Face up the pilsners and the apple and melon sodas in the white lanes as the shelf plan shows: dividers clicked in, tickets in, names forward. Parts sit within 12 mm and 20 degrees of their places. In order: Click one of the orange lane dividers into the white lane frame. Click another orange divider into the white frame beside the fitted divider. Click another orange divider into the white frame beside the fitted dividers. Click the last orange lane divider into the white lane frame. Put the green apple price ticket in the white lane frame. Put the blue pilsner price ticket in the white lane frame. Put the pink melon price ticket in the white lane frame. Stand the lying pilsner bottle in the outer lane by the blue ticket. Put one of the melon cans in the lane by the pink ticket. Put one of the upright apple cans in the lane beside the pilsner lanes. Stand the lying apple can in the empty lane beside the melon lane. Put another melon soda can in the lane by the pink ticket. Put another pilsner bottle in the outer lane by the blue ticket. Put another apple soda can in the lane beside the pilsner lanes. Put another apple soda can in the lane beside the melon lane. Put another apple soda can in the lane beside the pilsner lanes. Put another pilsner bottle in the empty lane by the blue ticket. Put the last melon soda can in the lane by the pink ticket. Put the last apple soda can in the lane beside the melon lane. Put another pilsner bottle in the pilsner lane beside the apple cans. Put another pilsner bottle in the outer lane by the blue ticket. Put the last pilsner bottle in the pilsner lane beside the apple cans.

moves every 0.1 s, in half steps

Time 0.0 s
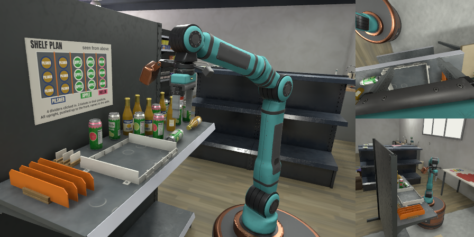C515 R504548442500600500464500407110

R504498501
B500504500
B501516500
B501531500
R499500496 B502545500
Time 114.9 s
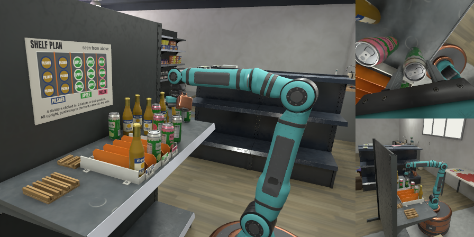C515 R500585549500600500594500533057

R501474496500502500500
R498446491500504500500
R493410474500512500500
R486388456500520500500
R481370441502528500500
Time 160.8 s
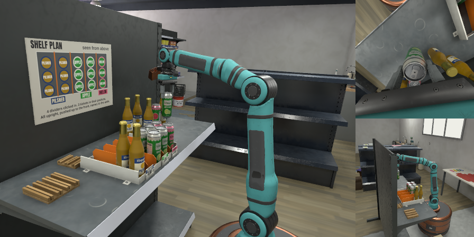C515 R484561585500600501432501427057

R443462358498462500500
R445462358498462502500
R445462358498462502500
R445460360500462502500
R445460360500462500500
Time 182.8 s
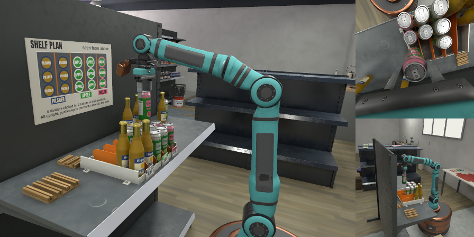C515 R461552525501600500453501412057

R509606498
R507612497
R507608497
R507594497
R504572499
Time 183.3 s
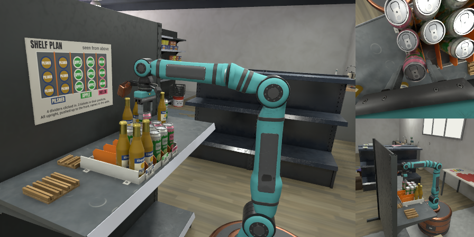C515 R462578525501600500453501412057

R502552498
R502530500
R502516498
hold
hold
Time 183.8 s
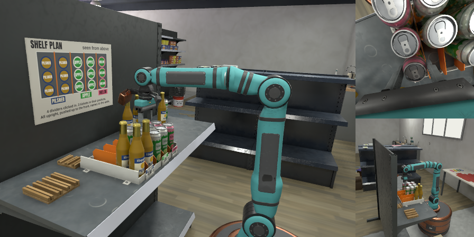C515 R463585525500600501453501412057

hold
R502502500498500500510
R502494500500500500507
R502464500
R503430505500504500500
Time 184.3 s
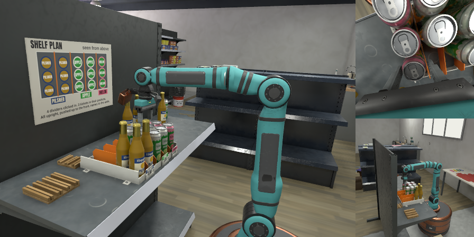C515 R462584525500600500453501412064

R507408534498520500500
R510406569498538500500
R515424609496558497500
R518446634497572495500
R519468649497580495500
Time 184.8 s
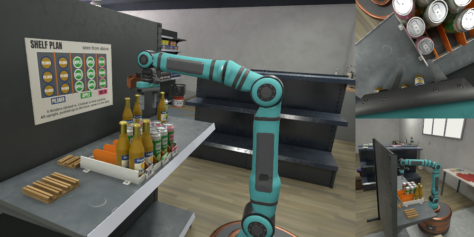C515 R464566541501600498428499431064

R520476653497582495503
R520480653496584497500
R520482653496584497503
R518484653496584497500
R518484653496582497500
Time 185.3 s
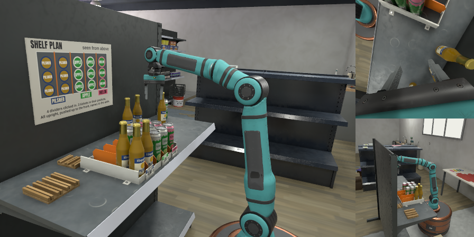C515 R468562576500600493400499490069

R518484653494582499500
R518484653496582501504
R518482653496584501500
R516480652496584501500
R514476652496582501500
